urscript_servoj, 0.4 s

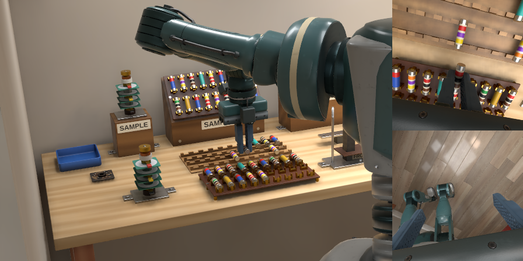R joints -6 118 27 128 124 -87 46, 306 -294 288, 0 0 -100, 0 -100 0, 110. L joints 8 102 -33 108 94 -63 -122, 325 492 59, 0 0 -100, 71 -71 0, 11. Torso joints 372. Base. Camera -1017 -179 648, 81 48 -34, 49 -87 -7
servoj([-0.1080, 2.0661, 0.4788, 2.2336, 2.1684, -1.5232, 0.7964]) # right
rq_move(0) # right
servoj([0.1474, 1.7749, -0.5796, 1.8931, 1.6418, -1.1040, -2.1277]) # left
rq_move(230) # left
set_torso([0.372])
set_base([0.000, 0.000, 0.0000])

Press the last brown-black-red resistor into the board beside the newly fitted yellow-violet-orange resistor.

servoj([-0.1079, 2.0668, 0.4796, 2.2332, 2.1691, -1.5227, 0.7964]) # right
servoj([0.1416, 1.8548, -0.6344, 2.2313, 1.5087, -1.0175, -1.7918]) # left
rq_move(255) # left
set_base([0.000, 0.000, 0.0001])
